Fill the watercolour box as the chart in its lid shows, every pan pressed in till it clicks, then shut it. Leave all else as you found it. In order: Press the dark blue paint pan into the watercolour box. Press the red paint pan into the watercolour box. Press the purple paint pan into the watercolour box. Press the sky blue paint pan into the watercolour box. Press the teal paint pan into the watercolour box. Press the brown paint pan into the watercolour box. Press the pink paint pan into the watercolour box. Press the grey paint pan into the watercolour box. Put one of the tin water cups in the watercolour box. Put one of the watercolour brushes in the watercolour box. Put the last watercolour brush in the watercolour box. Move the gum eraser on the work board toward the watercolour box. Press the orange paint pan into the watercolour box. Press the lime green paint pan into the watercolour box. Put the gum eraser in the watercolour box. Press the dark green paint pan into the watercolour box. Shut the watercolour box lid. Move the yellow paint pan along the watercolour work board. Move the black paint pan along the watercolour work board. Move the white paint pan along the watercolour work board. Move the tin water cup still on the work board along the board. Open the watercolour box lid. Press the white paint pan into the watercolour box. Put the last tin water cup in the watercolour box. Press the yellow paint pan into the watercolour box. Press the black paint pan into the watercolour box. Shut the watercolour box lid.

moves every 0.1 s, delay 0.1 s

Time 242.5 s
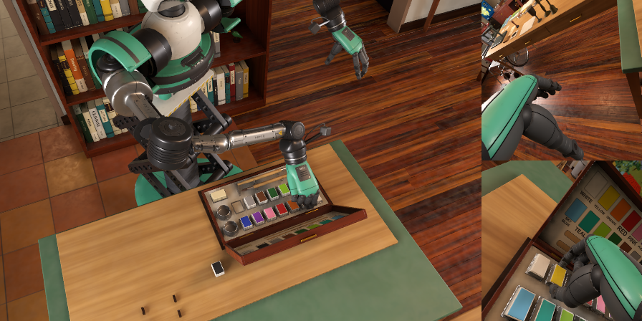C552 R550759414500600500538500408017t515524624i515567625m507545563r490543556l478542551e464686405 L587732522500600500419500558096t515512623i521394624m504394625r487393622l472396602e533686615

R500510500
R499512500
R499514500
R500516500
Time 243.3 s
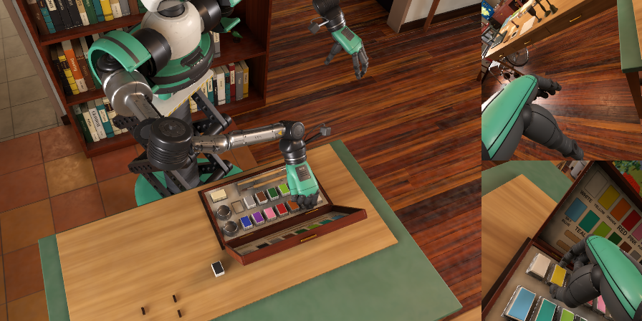C552 R550759414500600500538500408017t514524624i515567625m507545563r490543556l478542551e464687405 L588732522500600500419500558096t515512623i521394624m504394625r487393622l472396602e533686615

hold
hold
R500501500t502514497i502487497
R500499500t500503499i500497499
R500499500t500499500i500501500
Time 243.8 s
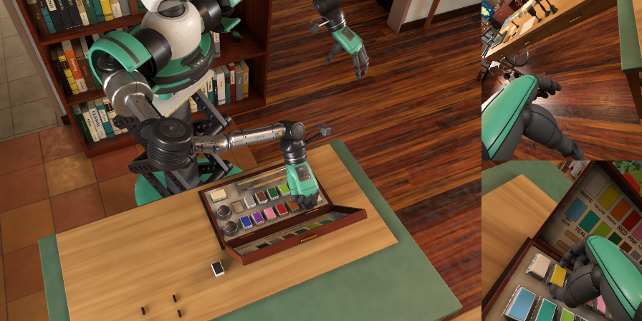C552 R550759415500600500538500408017t514524624i516567625m507545563r490543556l478542551e464687405 L587732522500600500419500558096t515512623i521394624m504394625r487393622l472396602e533686615

R500497500t500498500i500501500
R500490500t500498500i500502500
R498480500t500498500i500502500
R490471497t500494500i500507500m500499503r500499502l500499501
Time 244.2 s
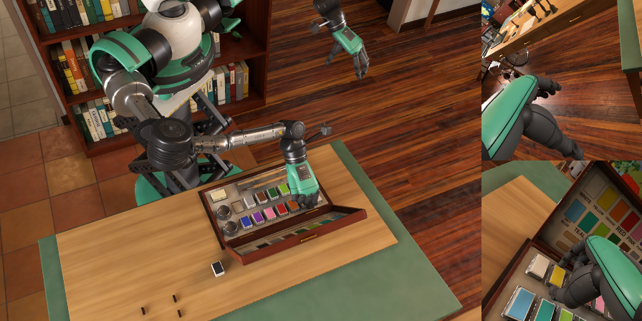C552 R550756414500600500538500408021t514521624i515569625m507545563r490543556l478542551e464685404 L588732522500600500419500558096t515512623i521394624m504394625r487393622l472396602e533686615

R480468493t501491500i500511500m500500506r500496503l500500503e477481489
R466477488i500510500m500498507r500499505l500499504
R455489484m500500506r500499503
R449498482m499500505r500501505l501498505
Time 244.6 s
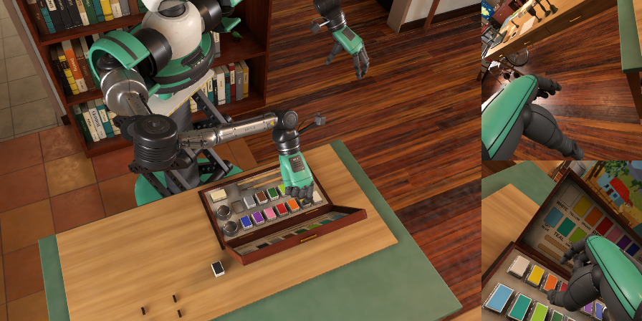C552 R540745411501600499538499408034t515513624i515580625m507543569r490541560l478541554e450680398 L588732522500600500419500558096t515512623i521394624m504394625r487393622l472396602e533686615

R449500482501499501500i500501500r500499505l501498503
R449500482m500500502r500499505l501499503e446502490
R450500482m500500501r500500502l500500502e444502494
R449501482m500500501r500500501e444506499
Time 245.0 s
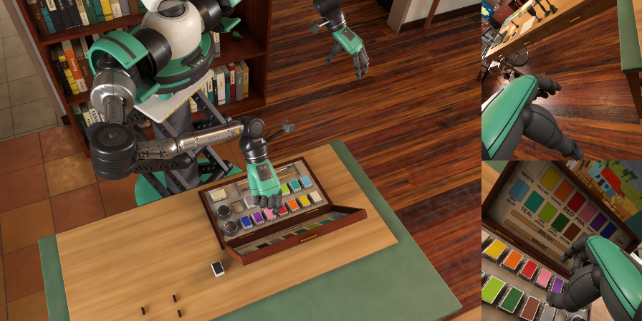C552 R518745403501600500539500408036t515512624i515581625m506544573r490540565l479539558e427681394 L588732522500600500419500558096t515512623i521394624m504394625r487393622l472396602e533686615

R449500482l500500501e442508504
R450501480
R452500477
R455502472
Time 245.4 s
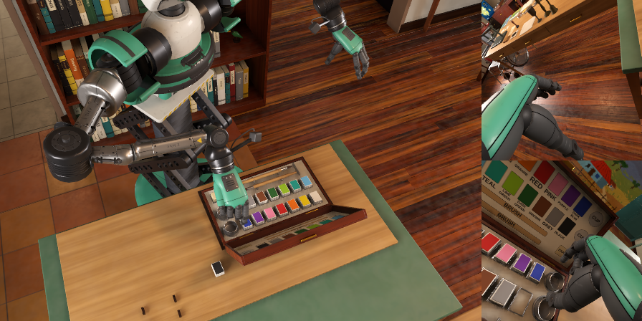C552 R498745395501600500539500408036t515512624i515581625m506544574r490540566l478539559e402685397 L588732522500600500418500558096t515512623i521394624m504394625r487393622l472396602e533686615

R463500466
R480500458
R497502453
R510510453
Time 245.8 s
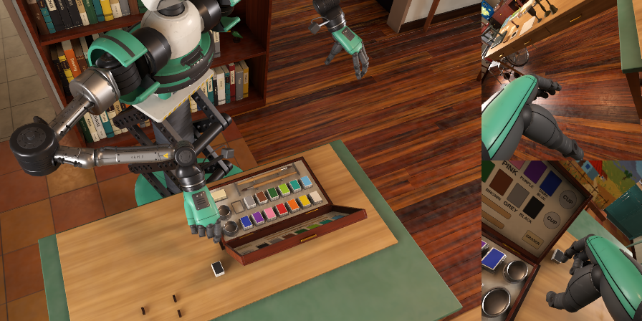C552 R485745380500600500539500408036t515512624i515581625m506544574r490540566l478539559e390688402 L587732522500600500418500558096t515512623i521394624m504394625r487393622l472396602e533686615

R515518459
R511522474
R505520489
R501513498
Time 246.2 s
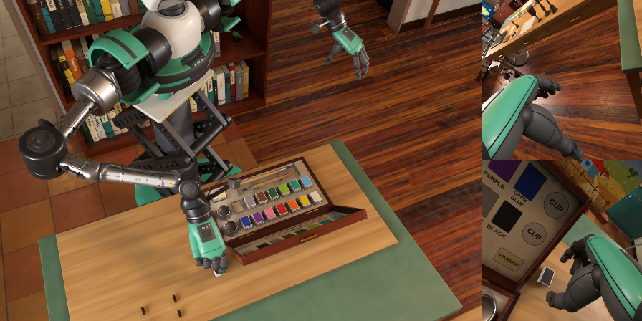C552 R490753365500600501539501408036t515512624i515581625m506544574r490540566l478539559e396688399 L588732522500600500419500558096t515512623i521394624m504394625r487393622l472396602e533686615

hold
hold
R501500501
Rt500503500i500497500
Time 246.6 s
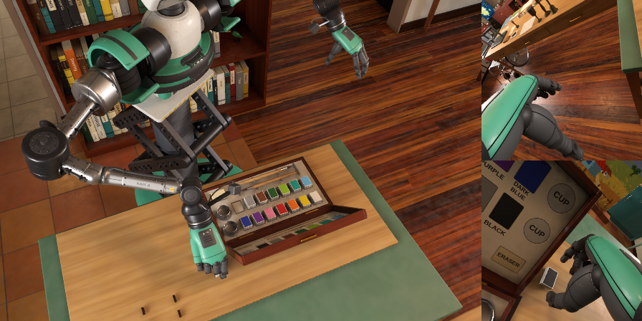C552 R490755365500600500539500408036t515512624i515581625m506544574r490540566l478539559e397688399 L588732522500600500419500558096t515512623i521394624m504394625r487393622l472396602e533686615

R500504501500499500500t500505500i500495500
R500509501i500495500
R500512501500499500500t500504500i500495500
R501512500t500504500i500495500 L500500500
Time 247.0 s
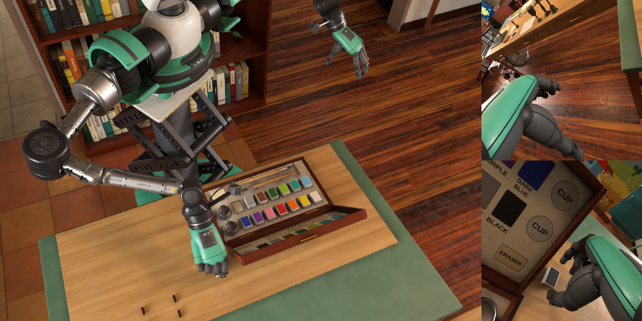C552 R490757365500600500540500408029t515516624i515577625m506544574r490540566l478539559e397689399 L587732522500600500419500558096t515512623i521394624m504394625r487393622l472396602e533686615

R501509500
R500506500t500503500i500496500
Rt500504500i500496500
Ri500496500
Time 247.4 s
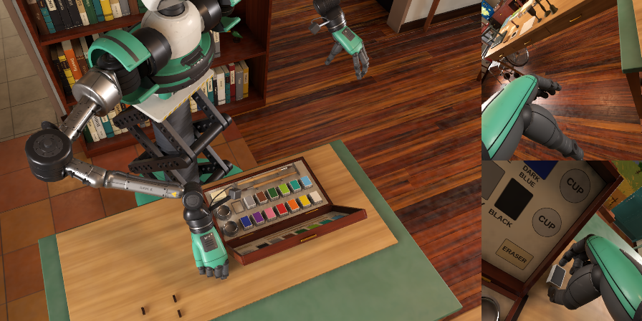C552 R490761365500600500540500409023t515520624i515572625m506544574r490540566l478539559e398689399 L588732522500600500419500558096t515512623i521394624m504394625r487393622l472396602e533686615

R500500500t500504500i500496500
R500499500t500504500i500496500
R500491500i500495500
R500479501i500496499
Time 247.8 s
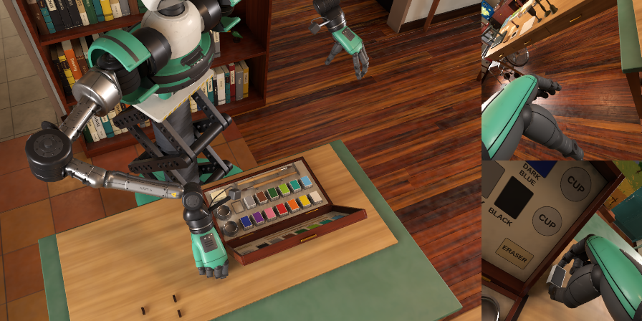C552 R490761365500600500540500409019t515523624i515569626m506544574r490540566l478539559e398689399 L588732522500600500419500558096t515512623i521394624m504394625r487393622l472396602e533686615

R498466506t500509498i501491497m500500497r500500498l501500498
R495461514t501514497i502487496r500500497
R496472530m500500497l501501497
R500488545t501514497i501487497m500500497r500500497
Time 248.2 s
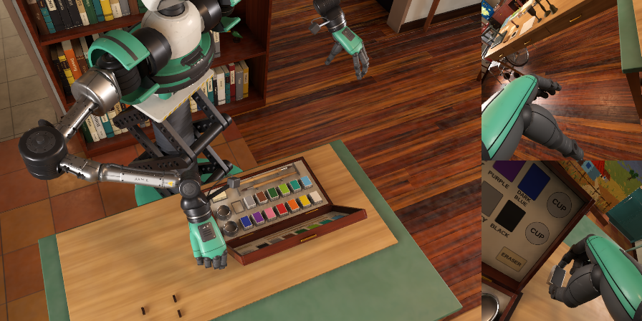C552 R489747369501600500540499409017t515524624i516568625m506544572r490540564l479539558e393688401 L588732522500600500419500558096t515512623i521394624m504394625r487393622l472396602e533686615

R509498552m500500497r500500497l501500498
R517500552m500500497l500500498e523493490
R522501552m500500497r500500497l500500498e535490487
R524501550500501500500e542489487
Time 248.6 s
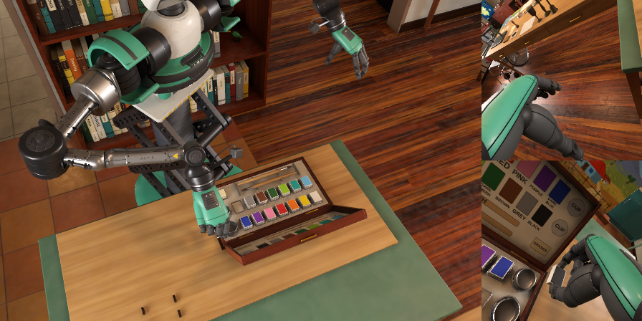C552 R493746391500600500540500409017t515524624i515568625m506544568r490540561l479540555e401685397 L587732522500600500418500558096t515512623i521394624m504394625r487393622l472396602e533686615

R522510547m500500497r500501497l500501498e547493489
R520516542e546496492
R513522527m500500497r500501498l500501498e533501495
R506520512
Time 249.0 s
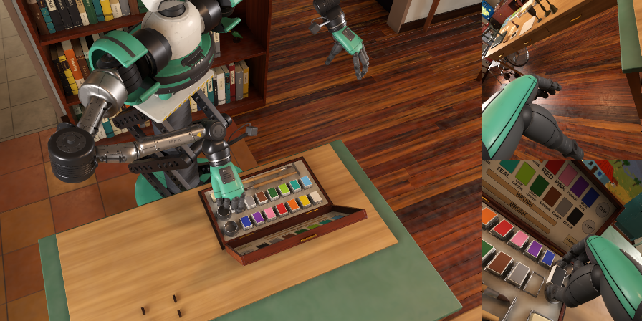C552 R502751409500600500540500408017t515524624i515568625m506544565r490541558l479541553e419684394 L588732522500600500419500558096t515512623i521394624m504394625r487393622l472396602e533686615

R501513503
Rm500501499r499501499l500501499
hold
hold
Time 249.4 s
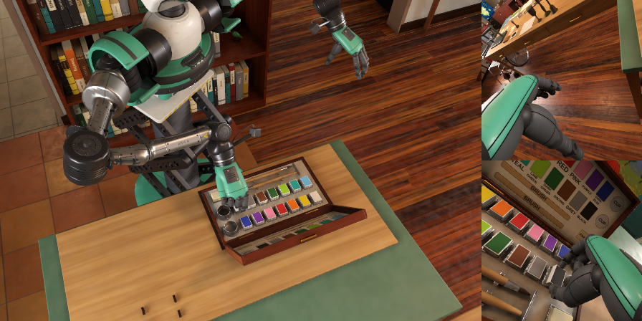C552 R503756411500600500539500408017t515524624i515568625m506544563r490542557l478542552e420685394 L587732522500600500419500558096t515512623i521394624m504394625r487393622l472396602e533686615

R501501501501500500500r500501499
R501502501
R501503500
R501504500
